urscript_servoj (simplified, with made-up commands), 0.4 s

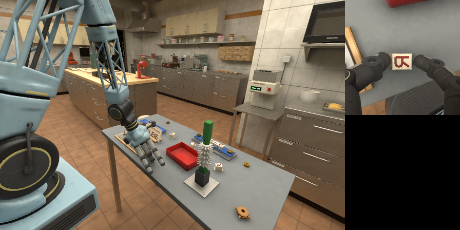R joints -7 22 5 146 -96 23 -134, 501 -5 836, 30 -29 -91, -53 -84 9, 34, tips 0 -30 176, 30 123 159, 0 28 178, -30 124 157. Torso joints 440. Camera 30 -464 1313, 76 53 -37, 58 -81 2
servoj([-0.1230, 0.3784, 0.0947, 2.5481, -1.6686, 0.3954, -2.3354])
rq_move(197)
set_thumb([0.000, -0.030, 0.176])
set_index([0.030, 0.123, 0.159])
set_middle([0.000, 0.028, 0.178])
set_ring([-0.030, 0.124, 0.157])
set_torso([0.440])

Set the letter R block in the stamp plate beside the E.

servoj([-0.1217, 0.3902, 0.0959, 2.5499, -1.7043, 0.3984, -2.2976])
rq_move(235)
set_thumb([0.000, -0.022, 0.176])
set_index([0.030, 0.125, 0.157])
set_middle([0.000, 0.020, 0.178])
set_ring([-0.030, 0.124, 0.158])
